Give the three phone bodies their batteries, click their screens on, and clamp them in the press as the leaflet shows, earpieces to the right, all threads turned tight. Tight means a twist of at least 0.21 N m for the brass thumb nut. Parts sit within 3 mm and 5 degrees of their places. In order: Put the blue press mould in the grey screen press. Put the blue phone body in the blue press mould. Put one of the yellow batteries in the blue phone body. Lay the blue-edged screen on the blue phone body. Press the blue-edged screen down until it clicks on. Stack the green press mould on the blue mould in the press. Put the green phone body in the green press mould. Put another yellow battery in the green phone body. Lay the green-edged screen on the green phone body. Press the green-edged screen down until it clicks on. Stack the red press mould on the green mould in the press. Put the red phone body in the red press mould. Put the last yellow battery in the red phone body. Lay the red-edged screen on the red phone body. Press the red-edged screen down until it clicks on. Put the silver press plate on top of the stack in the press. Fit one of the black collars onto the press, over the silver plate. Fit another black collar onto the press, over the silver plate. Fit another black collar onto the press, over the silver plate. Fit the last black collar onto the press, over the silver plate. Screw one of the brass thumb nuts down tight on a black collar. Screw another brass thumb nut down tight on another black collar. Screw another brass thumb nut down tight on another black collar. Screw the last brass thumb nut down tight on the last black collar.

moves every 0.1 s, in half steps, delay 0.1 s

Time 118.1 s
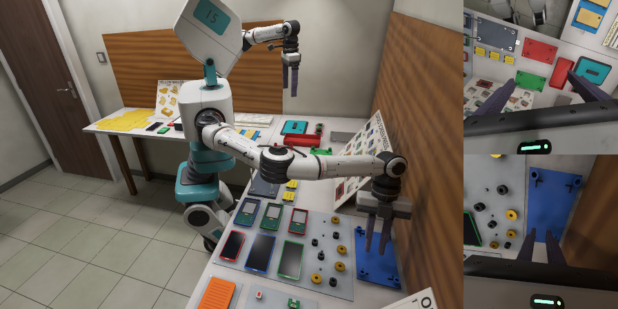C530 R591665377491597476594500465024e522593392 L560593547500600500491500600128e511539602

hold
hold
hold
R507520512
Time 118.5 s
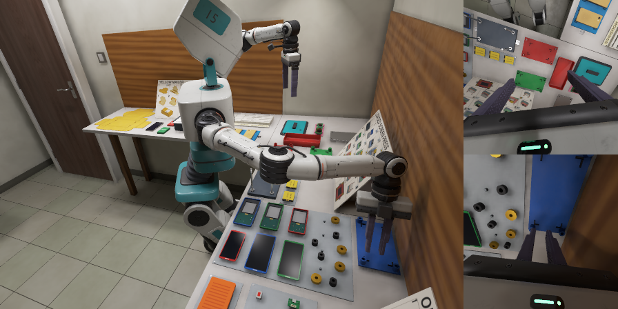C530 R591665377491597476594500465024e522593392 L560593547500600500491500600128e511539602

R514540520500498500500
R514542518
R508532510
R503526507
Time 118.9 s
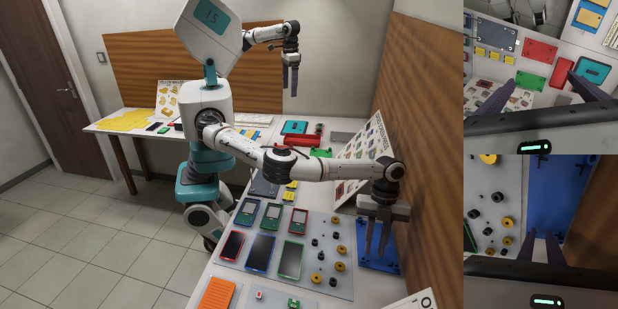C530 R593671380491597476594500466024e524595394 L560593547500600500491500600128e511539602

R500522500
R495512488
R485504478
R480504471
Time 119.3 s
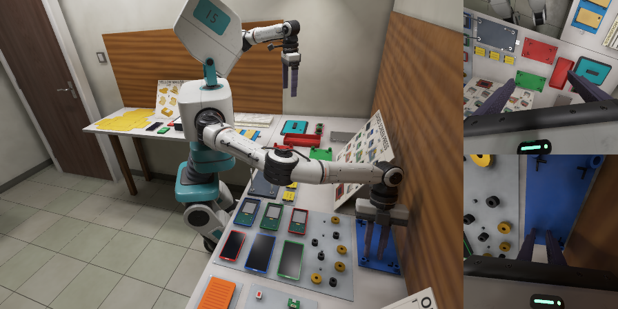C530 R593675380492597476594500466024e525597395 L560593547500600500491500600128e511539602

R480504471
R480504471
R480504473
R480504473
